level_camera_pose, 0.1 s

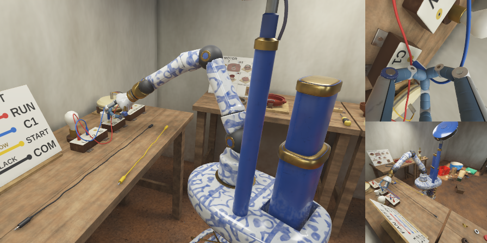R -349 451 1150, -79 60 13, -59 -80 12, 1, tips 0 -8 131, 8 2 134, -8 2 134. Base. Camera 542, 1 39 92, 100 -3 0
R413613538421560513441420512001t500500500i500500500m500500500 B500500500

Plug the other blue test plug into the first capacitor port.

R412614538421560513441420512000t500507496i483493487m517493487
